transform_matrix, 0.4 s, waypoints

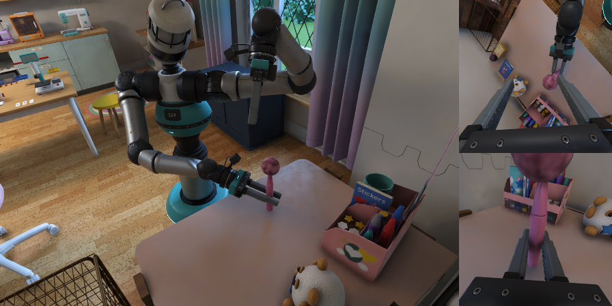R 339 412 70, 18 95 -25, 98 -18 2, 19. L 311 347 322, 46 -10 -88, -88 -9 -46, 80. Camera 890 441 645, -78 -22 -59, -22 97 -8
right matrix: 0.027 0.983 0.179 0.339 0.252 -0.180 0.951 0.412 0.967 0.020 -0.253 0.070; gripper: 0.019
left matrix: 0.039 -0.885 0.464 0.311 -0.991 -0.095 -0.097 0.347 0.130 -0.456 -0.880 0.322; gripper: 0.080

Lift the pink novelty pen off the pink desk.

right matrix: 0.031 0.982 0.187 0.343 0.260 -0.189 0.947 0.374 0.965 0.019 -0.261 0.146; gripper: 0.010
